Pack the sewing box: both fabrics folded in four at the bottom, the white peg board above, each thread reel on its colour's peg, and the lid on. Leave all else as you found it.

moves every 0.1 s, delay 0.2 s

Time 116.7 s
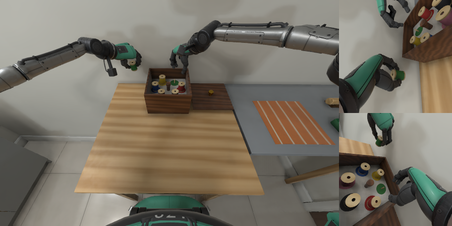C552 R513586385500599514438489578040t515519625i524574626m506574625r490540566l479539559e583524297 L456586395492585552414520454024t515473624i524433625m506433625r490459557l478459551e401543286 E500545

R538499494496518500500 L556497492499502503500
R538500494496518500500e515491490 L555499491498502503500
R538499493496518501500e515491489 L555499491498502503500
R538499493496518501500 L553501492499502503500
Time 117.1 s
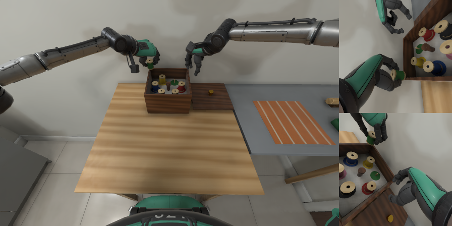C552 R529585382502600509460493591040t515519625i524574626m506574625r490540566l479539560e591519292 L479583392490585551412516456024t515473624i524433625m506433625r490458556l478458551e410540292 E500545

R537498493496518501500 L547507493
R535500494496517502500 L537518494499501502500
R530499495497514502500 L521524497
R522499496498510501500 L507525498
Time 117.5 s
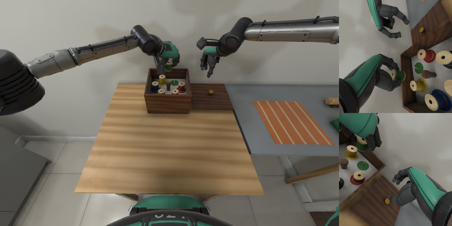C552 R544585380502600503485497599040t515519625i524574626m506574625r490540566l479539560e597517288 L500584389488586550410512458024t515473624i524433625m506433625r490457556l478458551e423539298 E500545

R512499498499506500500 L499517499
hold
hold
hold
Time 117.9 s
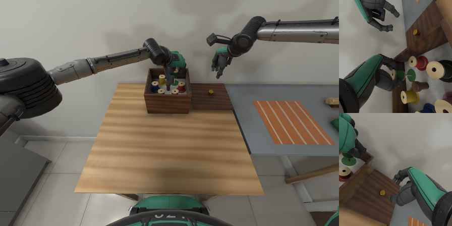C552 R554585378499600500501500600040t515519625i524574626m506574625r490540566l479539560e601517284 L506593388487586549410510458024t515473624i524433625m506433625r490457556l478458551e428544299 E500545

R501513501t500498500i500502500m500502500e497501503 L501502502495500496500
R502528502 L501503504491500493500
R503541504 L500504504493500494500
R504547505 L500504501
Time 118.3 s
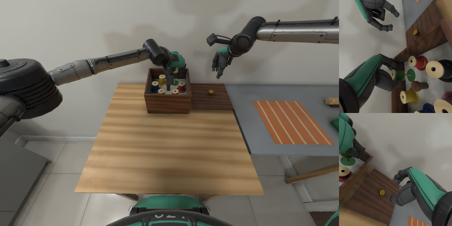C552 R554587379500600500501500600041t515519625i524575626m506575625r490540566l479539560e601517285 L506594388489588547410511458024t515473624i524433625m506433625r490457556l478458551e429544299 E500545

R503546504 L500506499e501499501
R502540502e496525506 L500508499
R501532500e497520504 L500510500t502484495m499507498
R501526499 L500513500
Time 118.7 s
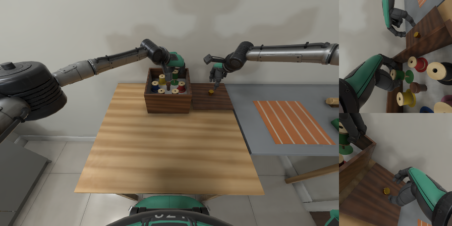C552 R556605380500600499501501600044t515517625i524576626m506576625r490540566l479539560e598525288 L506596388494591541411513457024t515473624i524433625m506433625r490457556l478458551e430545299 E500545

R500515500 L500513500
L500510499
L500505499
hold
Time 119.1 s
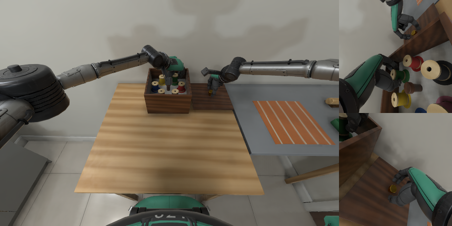C552 R556616380500600500501500600044t515517625i524576626m506576625r490540566l479539560e597532290 L506601389494591541411513457024t515472624i524433625m506433625r490457556l478458551e431547299 E500545

L500500500
hold
Rt500504500i500497500m500497500 Lt502488497i499507499m500505499
Rt500506500i500495500m500495500 Lt500496499i500502499m500502499
Rt500506500i500495500m500495500 Lt500501500i500499500m500499500
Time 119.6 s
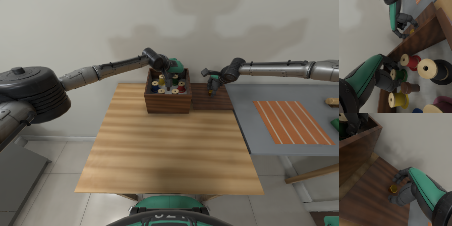C552 R556616380500600500501500600044t515517625i524576626m506576625r490540566l479539560e597532290 L506603389494591541411513457024t515472624i524433625m506433625r490457556l478458551e431548299 E500545

Rt500505500i500494500m500495500 Lt500501500i500499500m500499500
Rt500505500i500494500m500495500 Lt500501500i500498500m500498500
Rt500505500i500494500m500495500 Lt500502500i500498500m500497500
Rt500502500i500494500m500495500 Lt500506500i500495500m500495500r500501501l500501501
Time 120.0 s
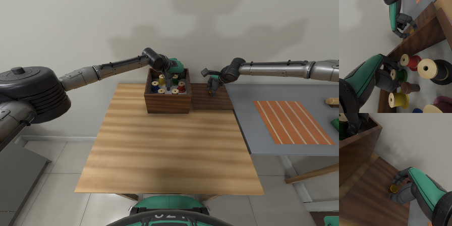C552 R556616380500600500501500600030t515525625i524569626m506570625r490540566l479539560e597532290 L506602389494591542411513457028t515474624i524431625m506432625r490457556l478458551e431548299 E500545

Rt500499500i500494500m500495500 Lr501503503l500500503
Ri500494500m500495500 Lm500497500r500502506l500501504
Ri500499500m500495500 Lm501498500r500501504l501503504
Rm500495500 Lr500500503l501502504
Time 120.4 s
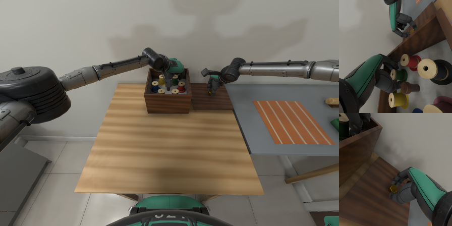C552 R556616380500600500501500600022t515525625i524562626m506563625r490540566l479539560e597532290 L506602389494591542411513457038t515480624i524426625m506427625r490460558l478459553e431548299 E500545

Rm500495500 Lr500499504l501501504
Rt501508499i499495499m500498499
Rt501515497i499491498m500495497r500500497l500500498 Lr500500502
Rt502522494i498489496m500491495 Lr500500502l500500501
